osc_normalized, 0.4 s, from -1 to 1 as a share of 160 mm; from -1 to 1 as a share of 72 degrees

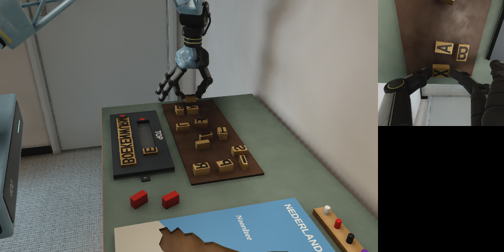R 690 487 52, -3 1 -100, -99 14 3, 36, tips 0 -31 175, 30 110 168, 0 29 178, -30 111 168. Camera 285 -516 536, 32 81 -50, 93 -37 1

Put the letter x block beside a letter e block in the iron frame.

[-0.284, -0.294, 0.051, 0.004, 0.014, -0.001, 0.72, 0.000, 0.000, 0.000, 0.000, -0.009, 0.006, 0.000, 0.000, 0.000, 0.000, 0.000, 0.000]
